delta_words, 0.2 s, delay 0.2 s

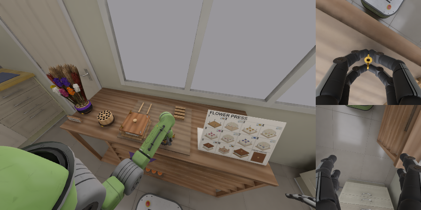R 585 602 -24, 0 100 0, 3 0 100, 126, tips 18 -74 147, 18 74 147, -18 74 147, -18 -74 147. L 48 718 358, 0 100 -1, -97 0 -22, 0, tips 18 6 145, 18 -6 146, -18 -7 145, -18 6 145. Base. Camera 755, 0 70 72, 100 0 0

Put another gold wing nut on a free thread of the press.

R right 0i500500500m500500500r500500500 L left 52 up 29 away 22 ccw 3t500469479i500544464m500542466r500459467 B500500500
